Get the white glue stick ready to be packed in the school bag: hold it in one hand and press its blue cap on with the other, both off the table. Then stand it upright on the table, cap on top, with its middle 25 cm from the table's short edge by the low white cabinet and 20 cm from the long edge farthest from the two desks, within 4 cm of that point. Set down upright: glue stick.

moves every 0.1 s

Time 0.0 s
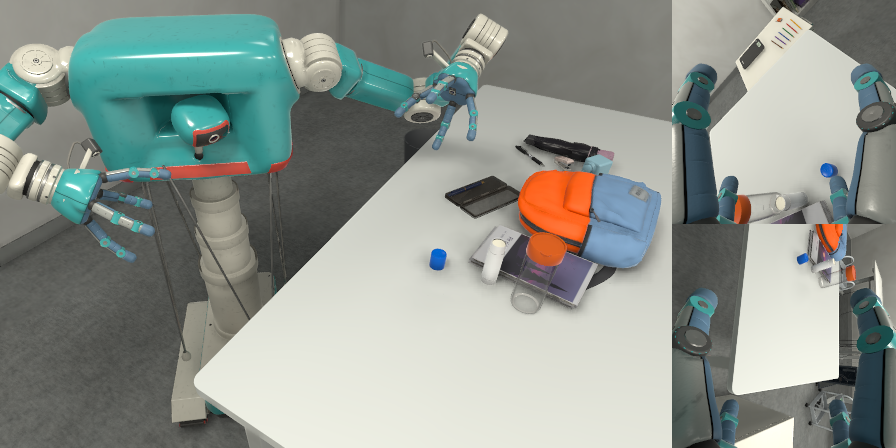C539 R426606391582555516538469413126t500427623i572500623m500572623r428500623e324611409 L547591442450551431418496557126t500573623i573500623m500427623r427500623e557617526

R500499501 L500499501t500499500i499500500m500501500r501500500
L501500500500499500500t500491500i491500500m500509500r509500500
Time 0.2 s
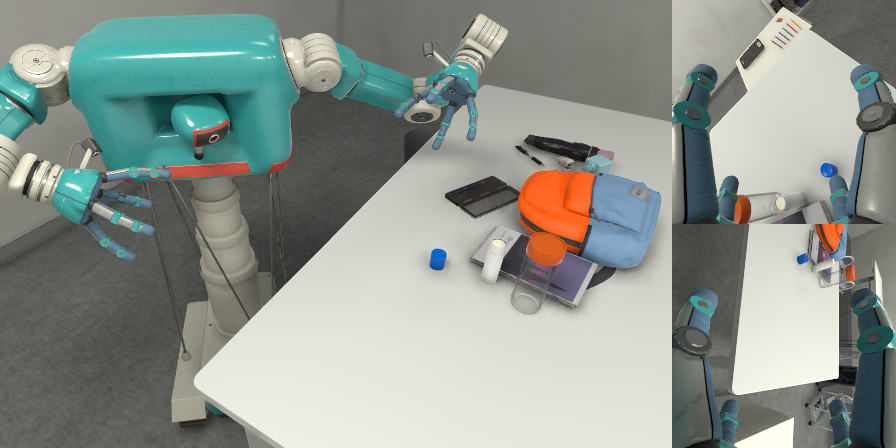C539 R426606391582555516538469413126t500427623i572500623m500572623r428500623e324611409 L547591442450551430418496557126t500572623i572500623m500428623r428500623e557617526

L502502499501497501500t500488500i488500500m500512500r512500500
L504505497501494503500t500489500i489500500m500511500r511500500
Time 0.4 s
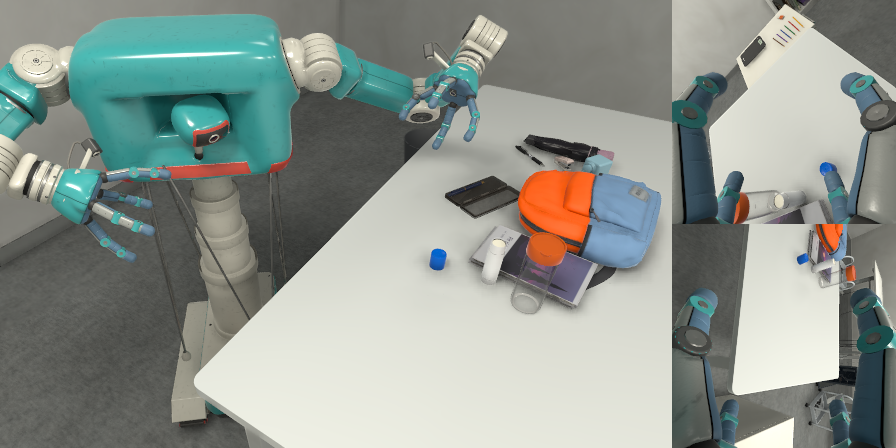C539 R426606391582555516538469413126t500427623i572500623m500572623r428500623e324611409 L548592442451551429416495554112t500563623i563500624m500437624r437500624e557617527

L507508495502491504500t500492500i489500500m500511500r511500500
L510511493503488505500t500494500i489500500m500511500r511500500
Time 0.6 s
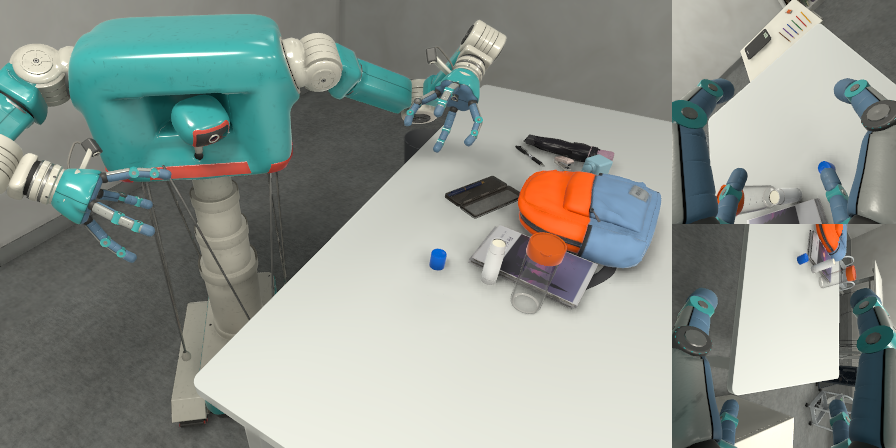C539 R426606391582555516538469413126t500427623i572500623m500572623r428500623e324611409 L550595440455551427412491547101t500558624i557500624m500443624r443500624e556618528

L512513492503485506500t500495500i489500500m500511500r511500500
L513514492503484507500t500495500i496500500m500504500r504500500
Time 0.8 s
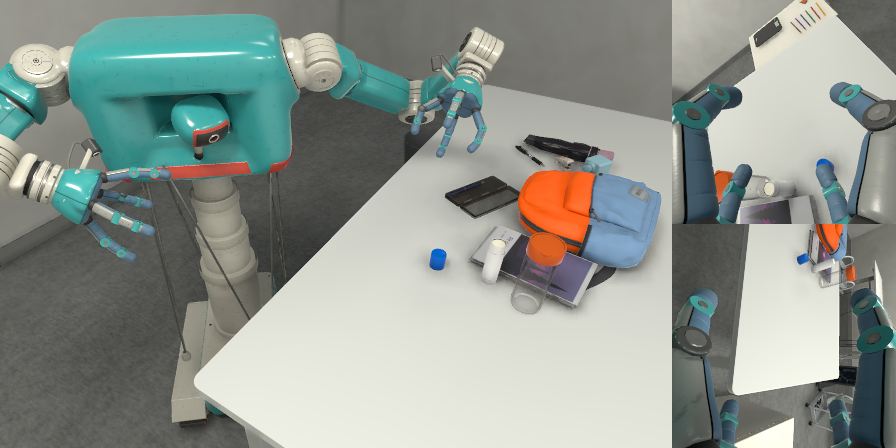C539 R426606391582555516538469413126t500427623i572500623m500572623r428500623e324611409 L553598438461551423408485536091t500555624i550500623m500450623r450500623e555619529

L513515492503484507500t500494500i496500500m500504500r504500500
L513515492503484507500t500499500i499500500m500501500r501500500
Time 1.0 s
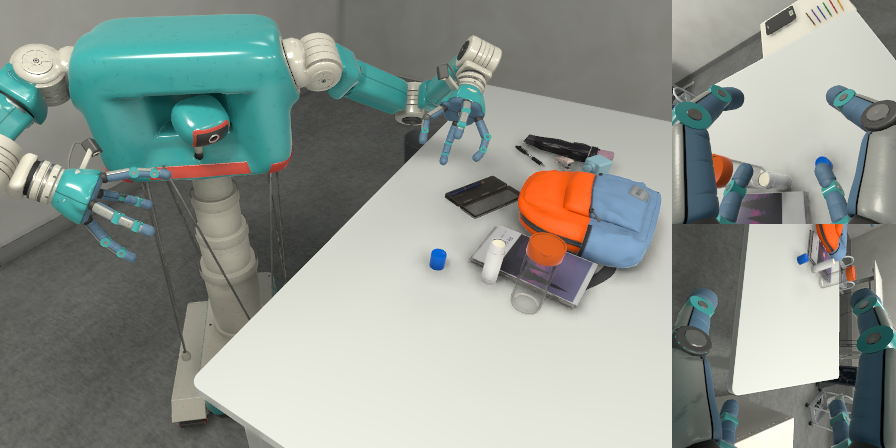C539 R426606391582555516538469413126t500427623i572500623m500572623r428500623e324611409 L556601436468551420405479525087t500551624i549500623m500451623r451500623e553621531

L513515492504484507500t500493500i482500498m500518498r518500498
L513515492504484507500t500499500i498500500m500502500r502500500
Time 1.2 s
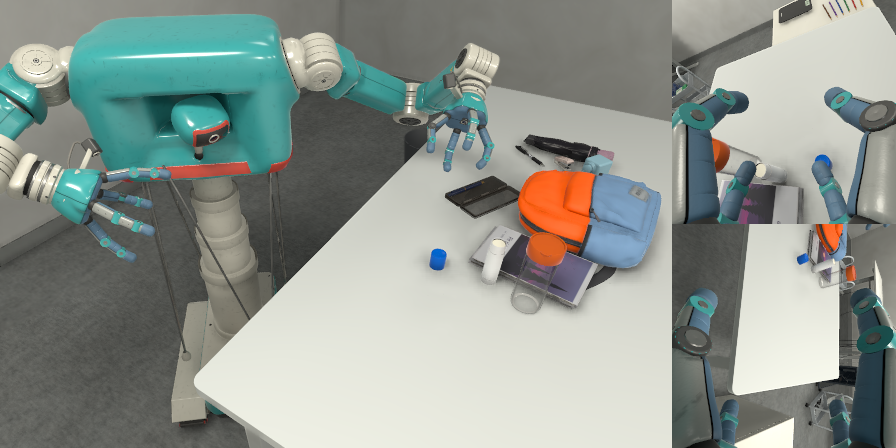C539 R426606391582555516538469413126t500427623i572500623m500572623r428500623e324611409 L559605434475551418404473512077t500549624i542500623m500458623r458500623e552621532

L513515492503484507500t500496500i495500500m500505500r505500500
L513515492503484507500t500499499i507500500m500493500r493500500
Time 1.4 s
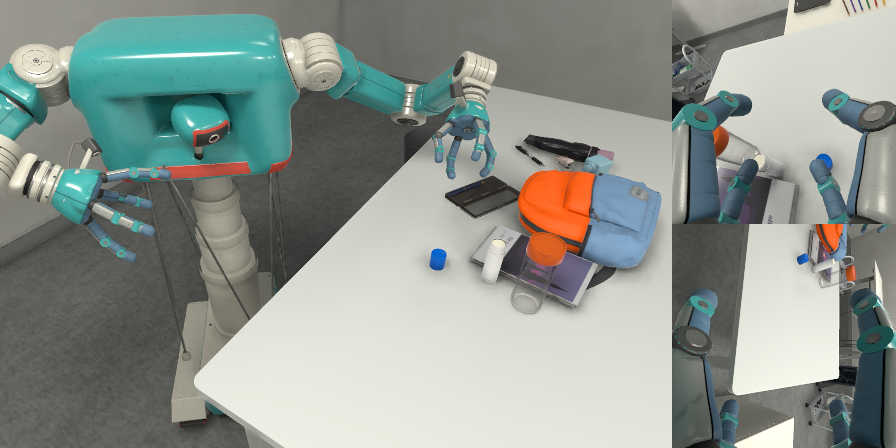C539 R426606391582555516538469413126t500427623i572500623m500572623r428500623e324611409 L562608432481552417405469503077t500548624i543500623m500457623r457500623e551622532

L513515492504484507500
L513515492504484507500
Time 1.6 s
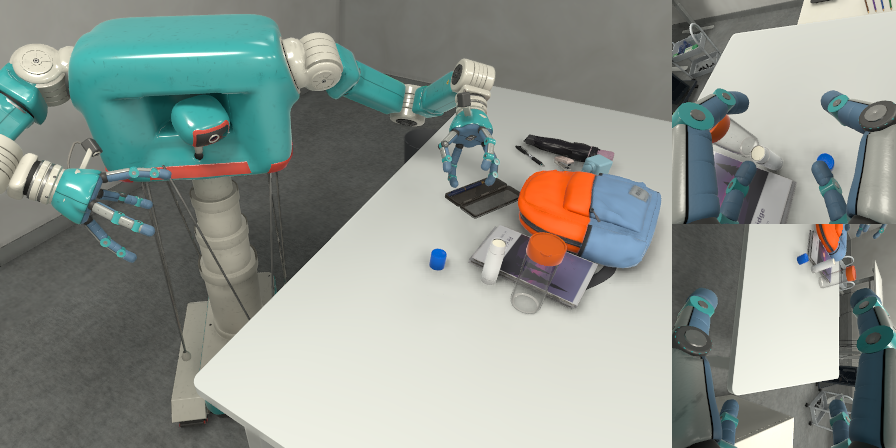C539 R426606391582555516538469413126t500427623i572500623m500572623r428500623e324611409 L565612430490554416408462487080t500547623i546500623m500454623r454500623e551623533

L513515492503484506500i502500500m500498500r498500500
L513515492503484506500
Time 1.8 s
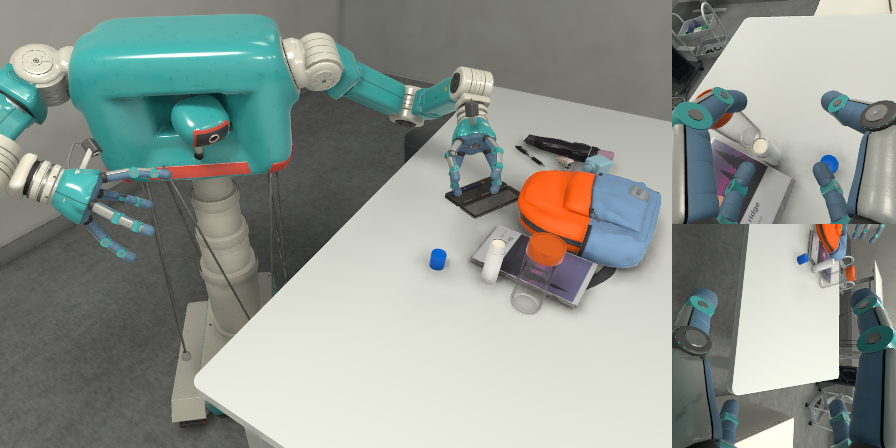C539 R426606391582555516538469413126t500427623i572500623m500572623r428500623e324611409 L569616428497555417412459476081t500547623i547500623m500453623r453500623e551623532

L513515493503484507500
L513515493504484507500
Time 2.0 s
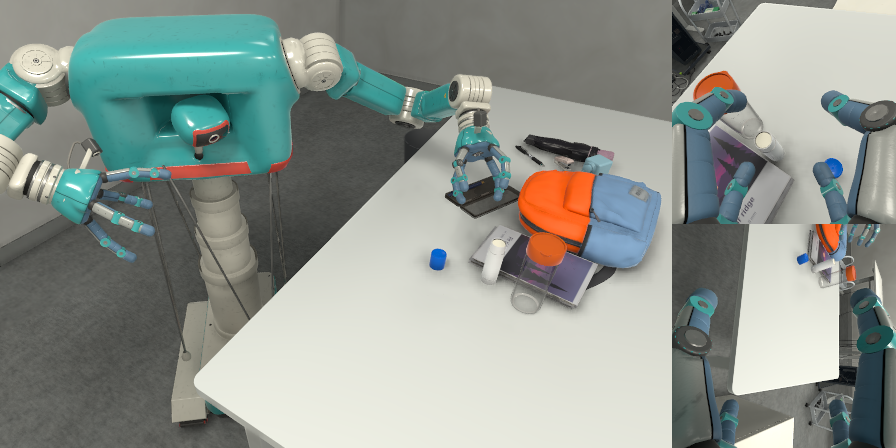C539 R426606391582555516538469413126t500427623i572500623m500572623r428500623e324611409 L572619426504557418419454464081t500547623i547500623m500453623r453500623e551624531

L513515493504484507500
L513515492504484507500
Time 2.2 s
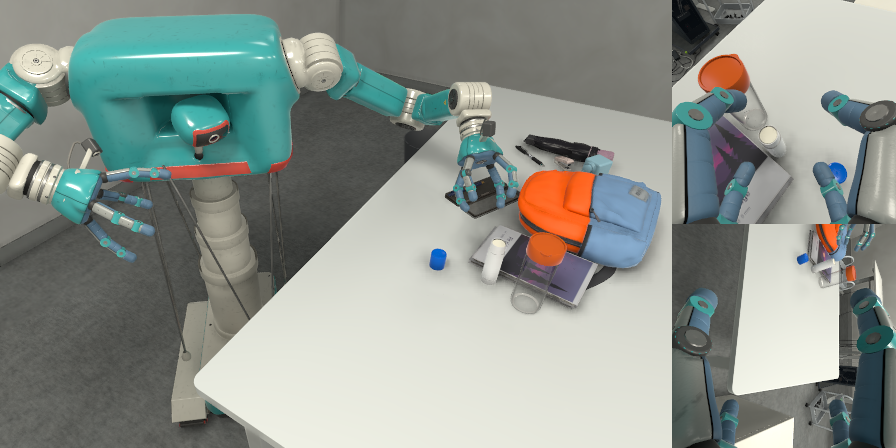C539 R426606391582555516538469413126t500427623i572500623m500572623r428500623e324611409 L575623425510560421426451453081t500547623i547500623m500453623r453500623e551624530

L512515493503484507500
L511514494503485506500
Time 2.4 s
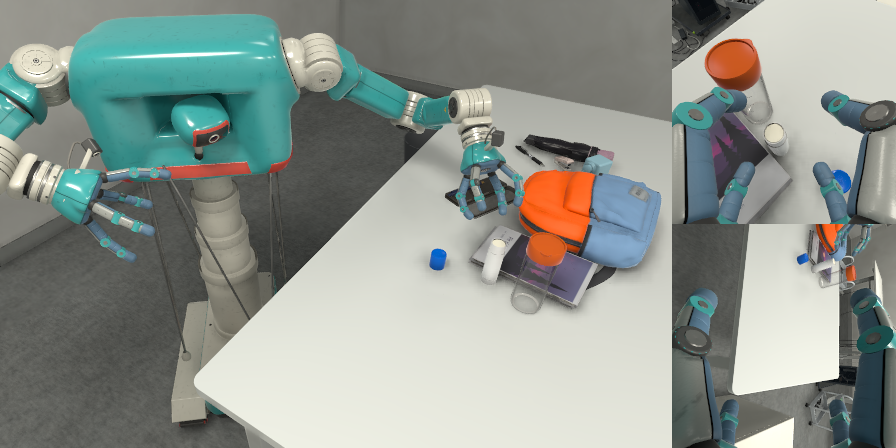C539 R426606391582555516538469413126t500427623i572500623m500572623r428500623e324611409 L578627423516563424435449444081t500547623i547500623m500453623r453500623e552625527

L510512494503486505500
L508509496502490504500
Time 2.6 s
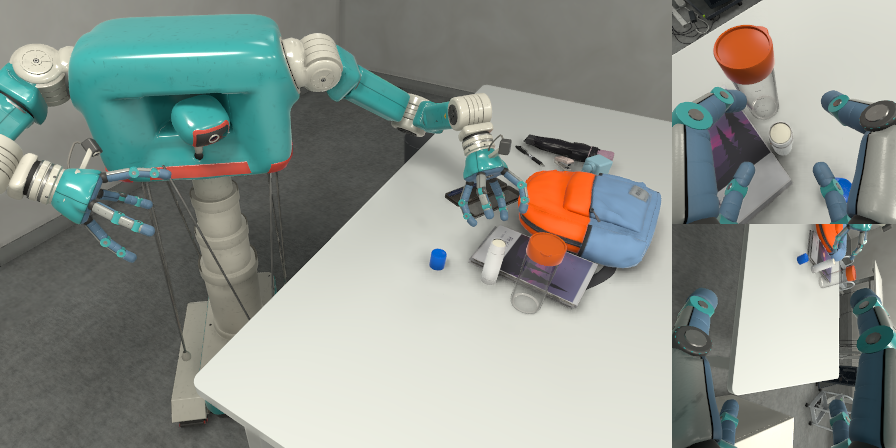C539 R426606391582555516538469413126t500427623i572500623m500572623r428500623e324611409 L580630422521565427443448437081t500547623i547500623m500453623r453500623e552626525

L505505497501494503500
L503502499501496502500
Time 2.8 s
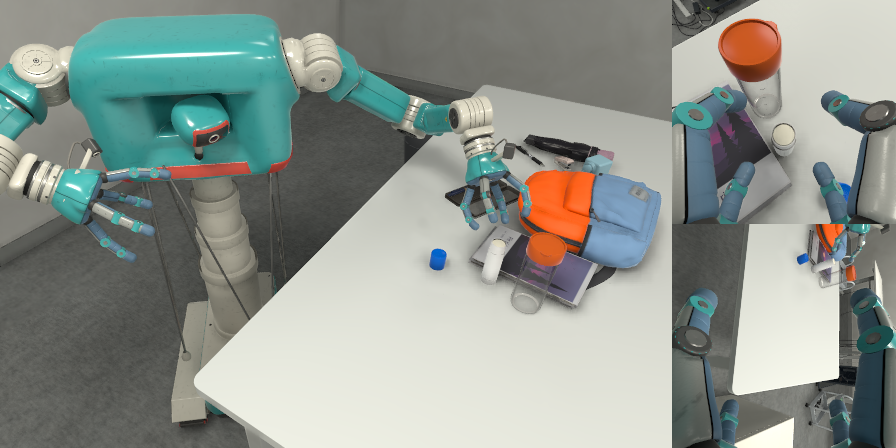C539 R426606391582555516538469413126t500427623i572500623m500572623r428500623e324611409 L581631421522566428446447434081t500547623i547500623m500453623r453500623e552627523

hold
hold
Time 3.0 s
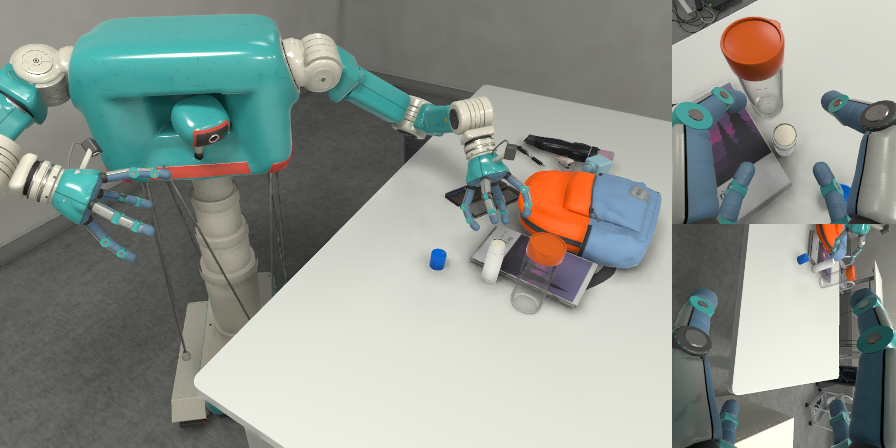C539 R426606391582555516538469413126t500427623i572500623m500572623r428500623e324611409 L581631421523566429447447434081t500547623i547500623m500453623r453500623e553627523

hold
hold
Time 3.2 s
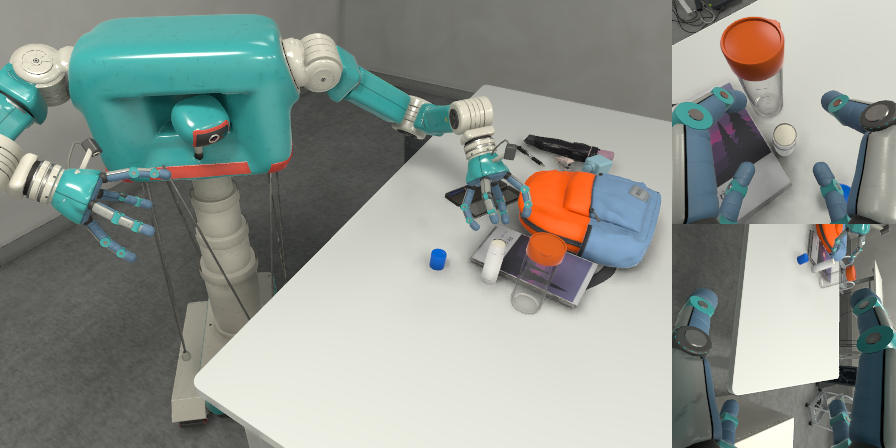C539 R426606391582555516538469413126t500427623i572500623m500572623r428500623e324611409 L581631421523566429447447434081t500547623i547500623m500453623r453500623e553627523

hold
L500498501
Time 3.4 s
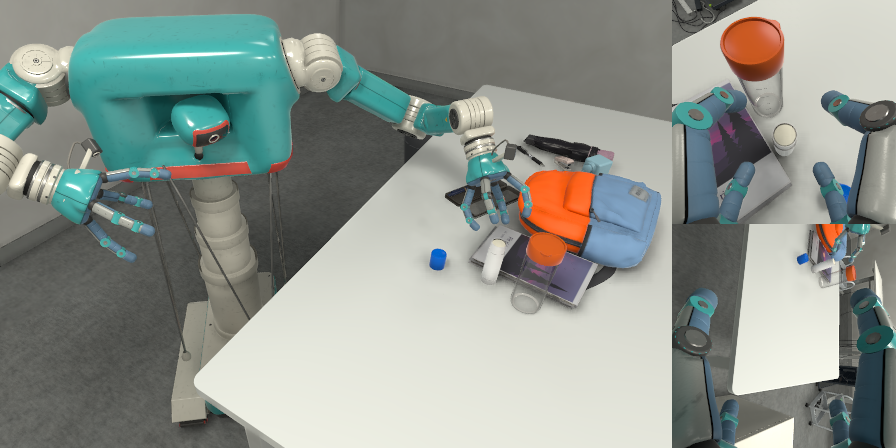C539 R426606391582555516538469413126t500427623i572500623m500572623r428500623e324611409 L581631421523566429447447434081t500547623i547500623m500453623r453500623e553626523

hold
hold
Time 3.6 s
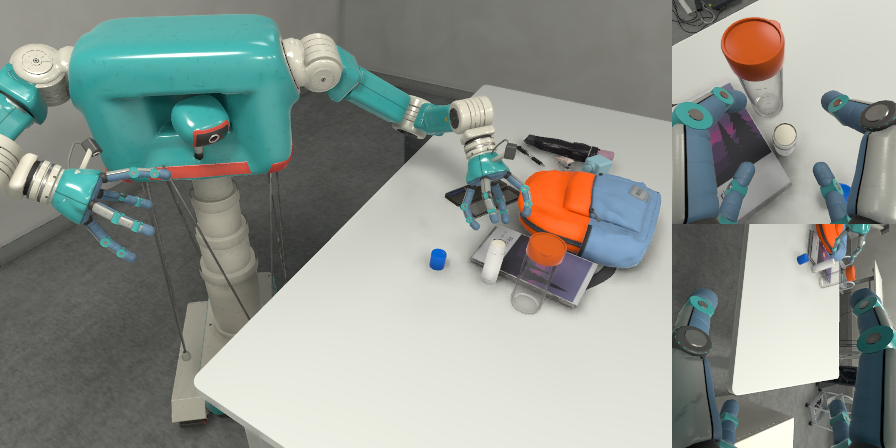C539 R426606391582555516538469413126t500427623i572500623m500572623r428500623e324611409 L581631421523566429447447434081t500547623i547500623m500453623r453500623e553626523

Lt500499500i499500500m500501500r501500500
L499503499t500495500i495500500m500505500r505500500
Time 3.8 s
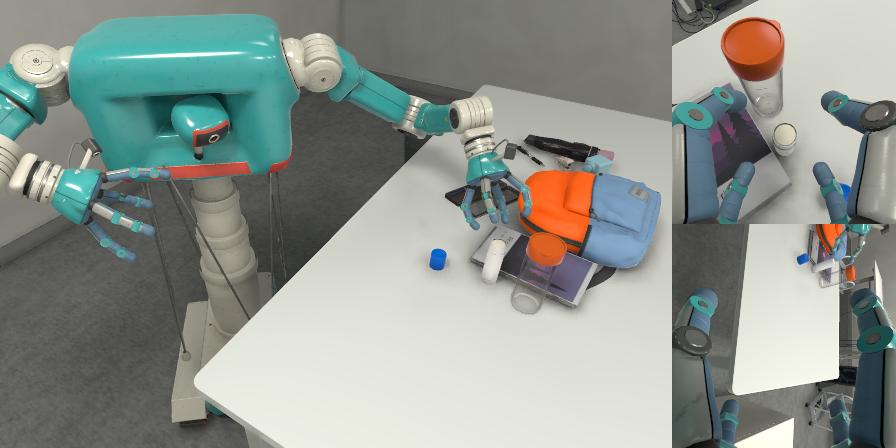C539 R426606391582555516538469413126t500427623i572500623m500572623r428500623e324611409 L581631421523566429447447434080t500547623i547500623m500453623r453500623e553626523

L499509498
L500517496t500495500i495500500m500505500r505500500
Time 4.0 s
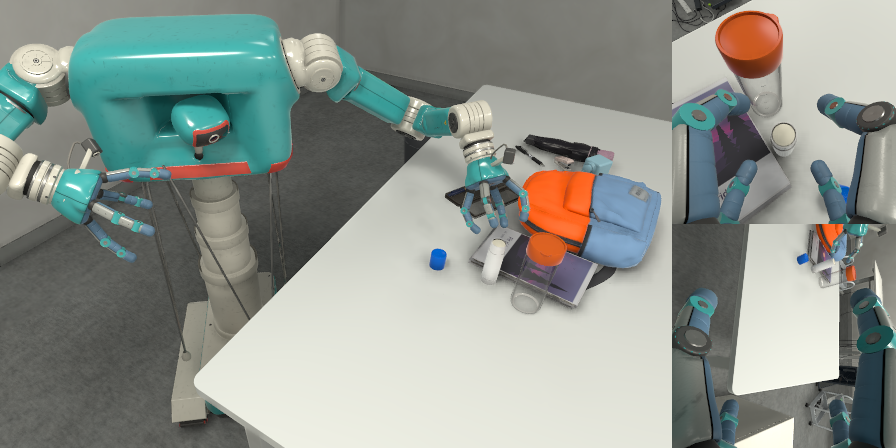C539 R426606391582555516538469413126t500427623i572500623m500572623r428500623e324611409 L581634420523566429447447434073t500543623i543500623m500457623r457500623e552627523

L501524495t500495500i495500500m500505500r505500500
L501528495t500495500i495500500m500505500r505500500
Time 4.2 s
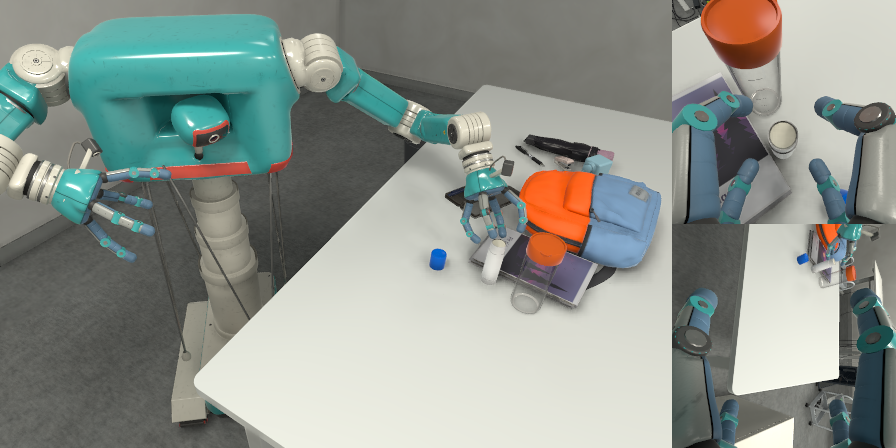C539 R426606391582555516538469413126t500427623i572500623m500572623r428500623e324611409 L581640419523566429447447434067t500540623i541500623m500459623r459500623e551629523

L501529495t500495500i495500500m500505500r505500500
L500525497t500496500i495500500m500505500r505500500
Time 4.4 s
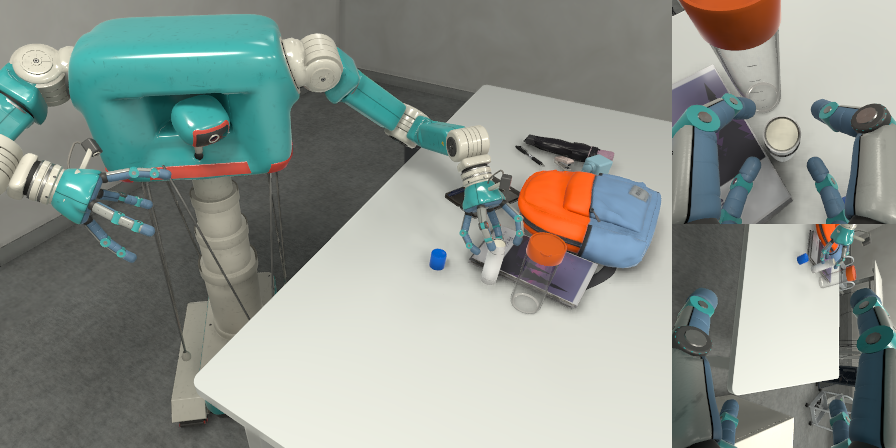C539 R426606391582555516538469413126t500427623i572500623m500572623r428500623e324611409 L582646418523566429447447434062t500537623i538500623m500462623r462500623e549632522

L500519499t500496500i495500500m500505500r505500500
L500511500t500496500i495500500m500505500r505500500
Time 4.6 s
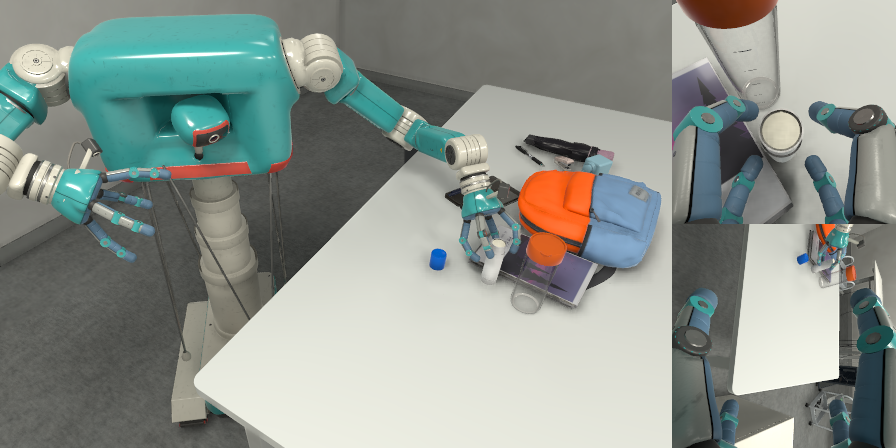C539 R426606391582555516538469413126t500427623i572500623m500572623r428500623e324611409 L582650418523566429447447434056t500535623i535500623m500465623r465500623e547634522

L500505500t500496500i495500500m500505500r505500500
Lt500496500i495500500m500505500r505500500
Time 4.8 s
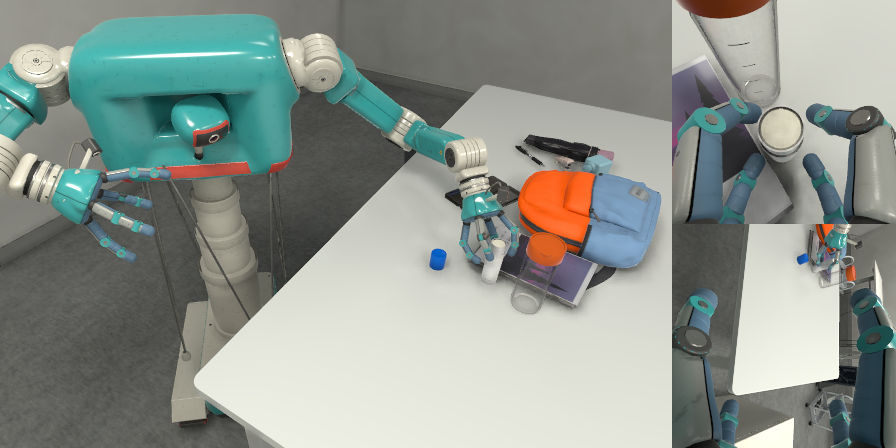C539 R426606391582555516538469413126t500427623i572500623m500572623r428500623e324611409 L582651418523566429447447434051t500532623i532500623m500468623r468500623e547634522

Lt500496500i495500500m500505500r505500500
Lt500496500i495500500m500505500r505500500
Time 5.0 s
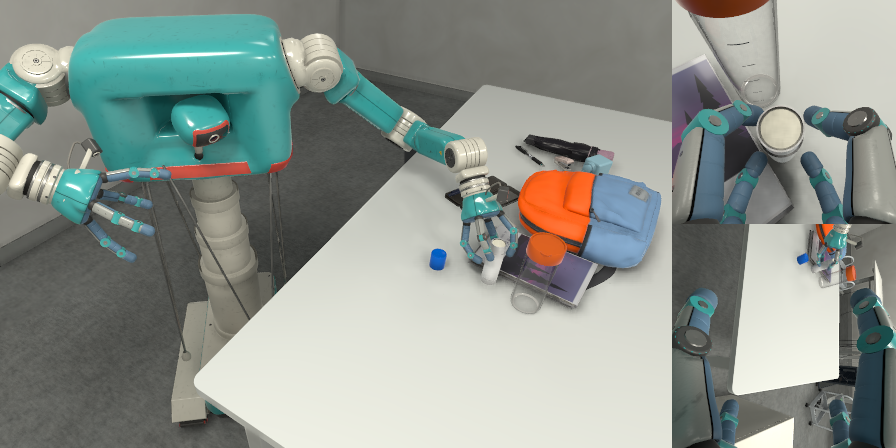C539 R426606391582555516538469413126t500427623i572500623m500572623r428500623e324611409 L582651418523566429447447434046t500530623i530500623m500470623r470500623e547634522

Lt500496500i495500500m500505500r505500500
Lt500496500i495500500m500505500r505500500
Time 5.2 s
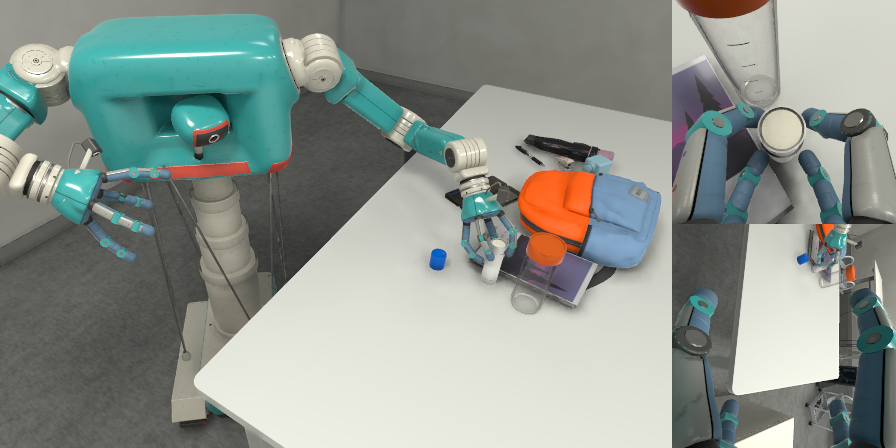C539 R426606391582555516538469413126t500427623i572500623m500572623r428500623e324611409 L582651418523566429447447434040t500527623i527500623m500473623r473500623e547634522

Lt500496501i495500500m500505500r505500500
Lt500496501i495500500m500505500r505500500
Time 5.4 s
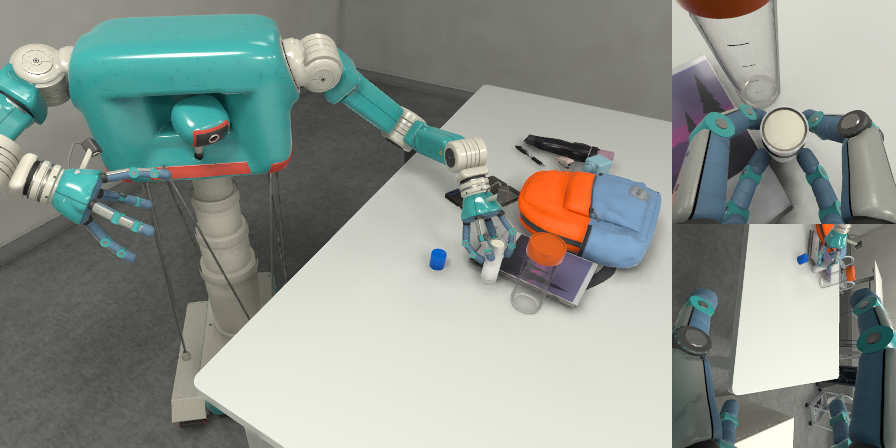C539 R426606391582555516538469413126t500427623i572500623m500572623r428500623e324611409 L582651418523566429447447434037t500525623i525500624m500475624r475500623e547634522

Lt500499500i499500500m500501500r501500500
Lt500496498i493500497m500507497r506500497
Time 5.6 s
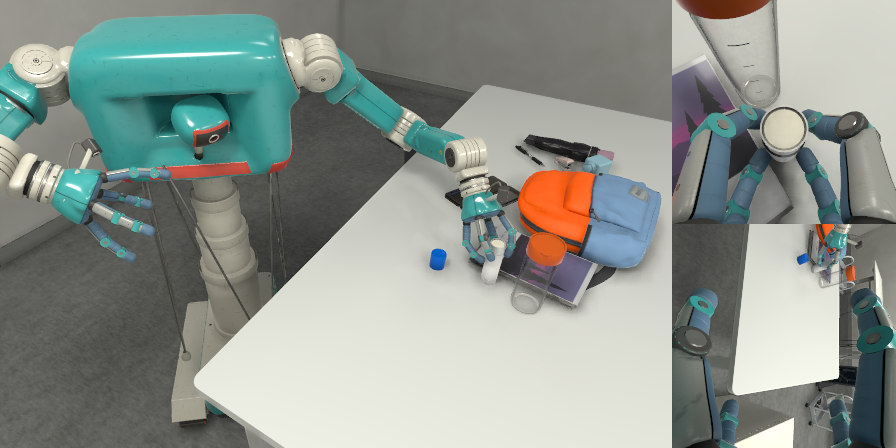C539 R426606391582555516538469413126t500427623i572500623m500572623r428500623e324611409 L582651418523566429447447434037t500525624i525500624m500475624r476500624e547634522

Lt500492496i487500494m500513494r512500495
Rt500504500i496500500m500496500r504500500 Lt500490495i484500493m500516493r516500493
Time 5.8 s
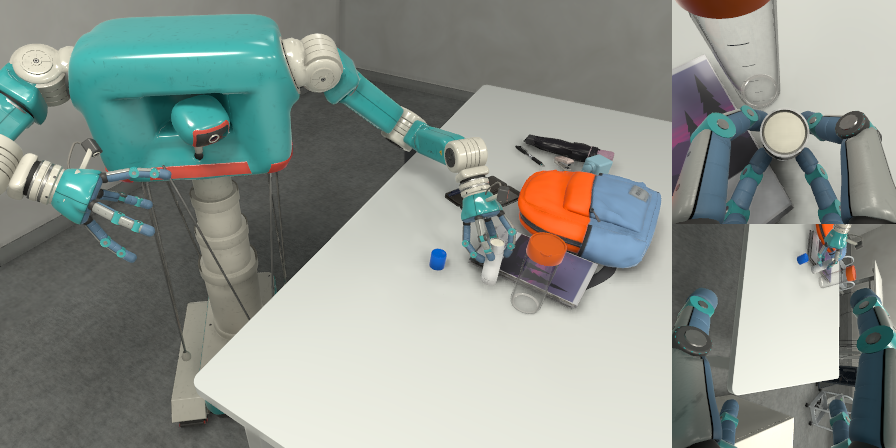C539 R426606391582555516538469413126t500428623i572500623m500572623r428500623e324611409 L582651418523566429447447434034t500524623i523500623m500476623r477500623e547634522

Rt500512500i488500500m500488500r512500500 L500497501t500491496
L500494501
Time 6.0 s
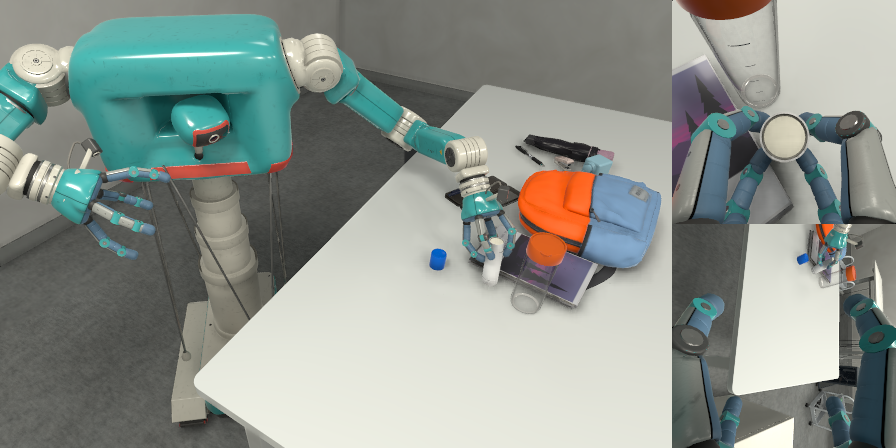C539 R426606391582555516538469413115t500436624i564500624m500564624r436500624e324611409 L582651418523566429447447434033t500523622i523500622m500477623r477500623e547634522

R502500500501500499500t500510499i490500499m500490499r510500499 L499486502
R505501500503501498500t500506499i490500499m500490499r510500499 L497479503500500501500
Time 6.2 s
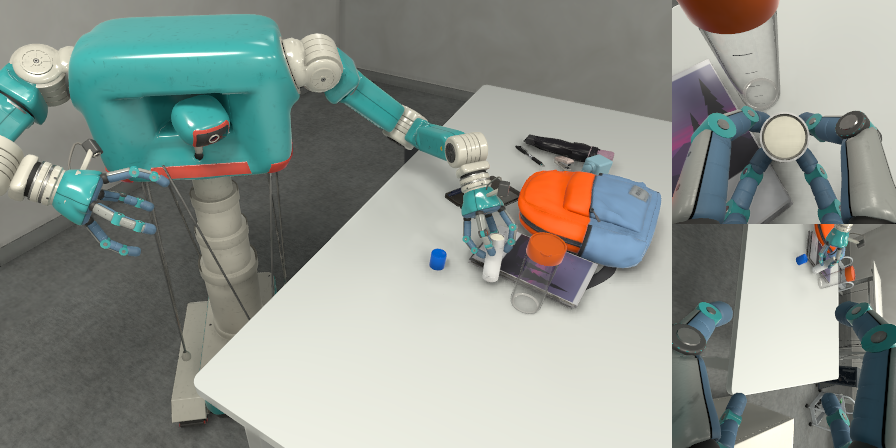C539 R427607391583554517537470412104t500441623i558500623m500558623r442500623e324611409 L581647418523566429447447434033t500523622i523500622m500477623r477500623e547633522

R510504500507502496500t500505500i489500500m500489500r511500500 L492476502501500503500i487500495
R514507499510502494500t500505500i488500500m500488500r512500500 L485477500502499506500
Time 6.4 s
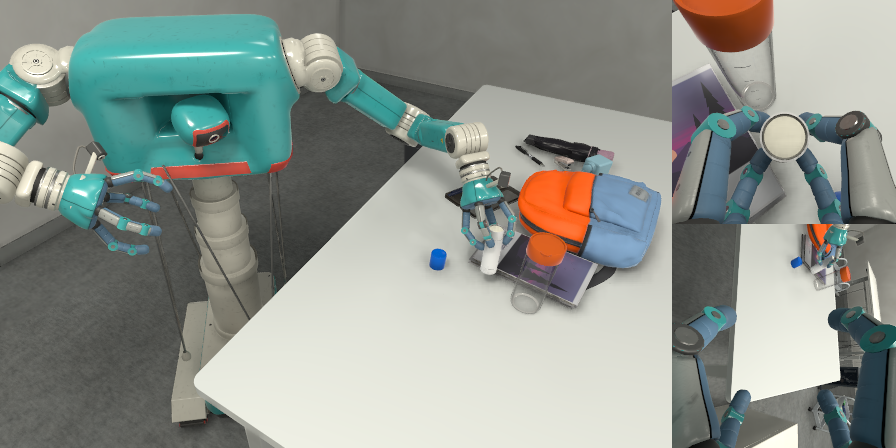C539 R430608391585549519535474410094t500444623i552500623m500552623r448500623e326613409 L579642418521568429449446433033t500523622i523500622m500477623r477500623e549631522

R518509498512503492500t500506500i488500500m500488500r512500500 L476483495502498511500
R520509498513503491500t500508500i490500500m500490500r510500500 L469489490502497514500
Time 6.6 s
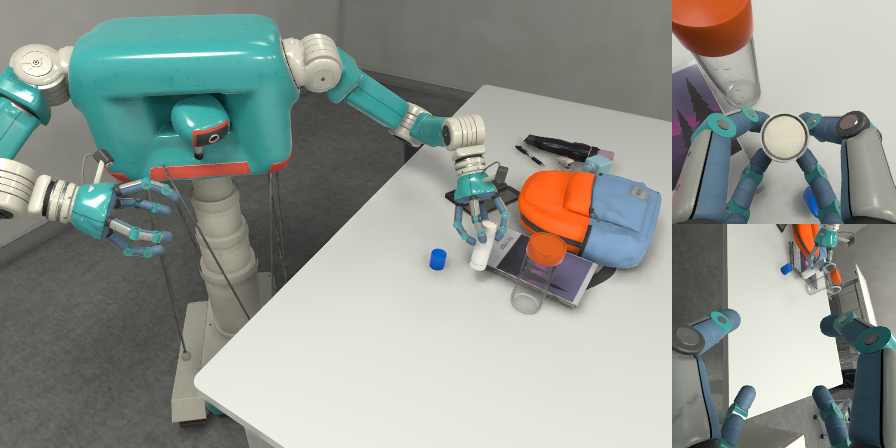C539 R434610390588542521532481407083t500448623i545500623m500545623r455500623e329617410 L573639417516570431455443431033t500523622i523500622m500477623r477500623e551630520

R522510499514503490500t500508500i495500500m500495500r505500500 L464494487503497516500
R522511498515503490500t500509500i496500500m500496500r504500500 L461496486504497517500
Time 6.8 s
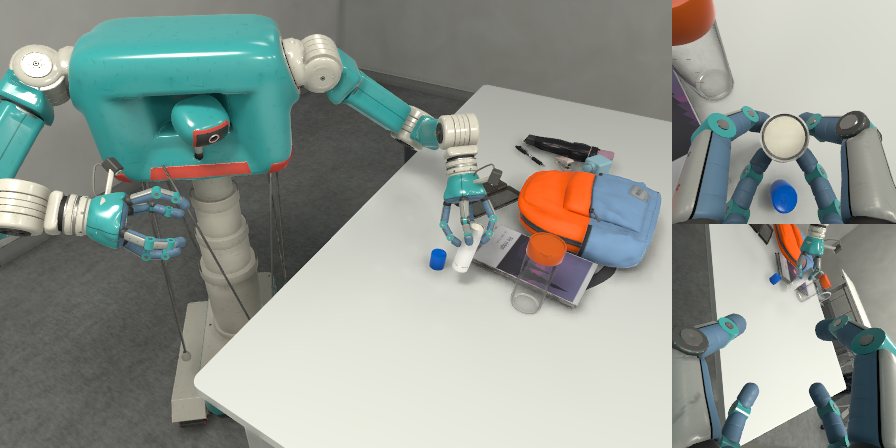C539 R439612390591533524529489405075t500453623i542500623m500542623r458500623e332622412 L565639414508574433465439429033t500523622i523500622m500477623r477500623e552631516

R522511498515504490500t500505500i499500500m500499500r501500500 L459495486504497518500
R522510499514504491500t500506499i485500497m500485497r515500497 L459494486503497518500
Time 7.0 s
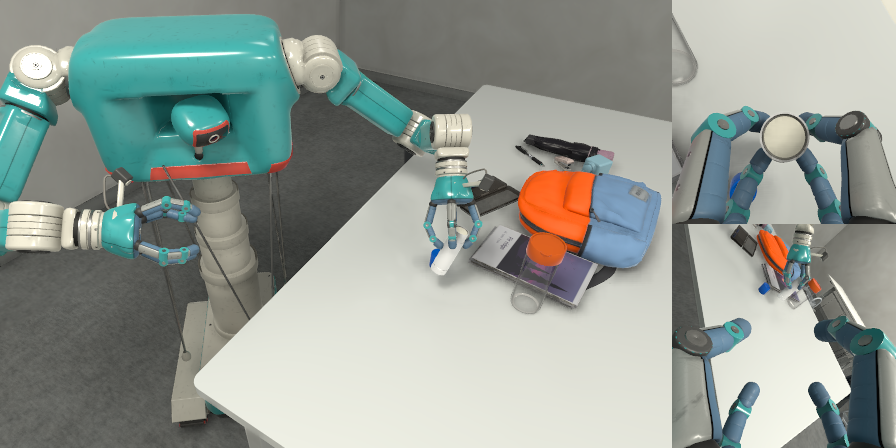C539 R443614389594525524526496404070t500457623i541500623m500541623r459500623e337628414 L558638411502576435472438427033t500523622i523500622m500477623r477500623e553632510

R521510499514503491500t500503500i499500500m500499500r501500500 L459493486503497518500e497509472
R521510499514503491500t500508499i491500498m500491498r509500498 L459492485504497518500e496509470
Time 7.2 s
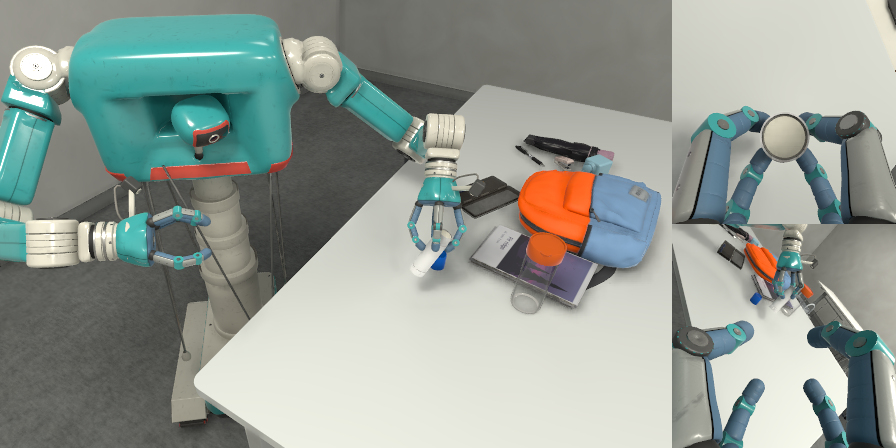C539 R449617389596514525524507403061t500460623i535500622m500535622r465500622e341632416 L546637408490577437485437424033t500523622i523500622m500477623r477500623e552634505

R522510499514504490500t500501501i506500501m500506501r494500501 L458491485504497518500e495508469
R522510499514504490500 L459489485504497518500
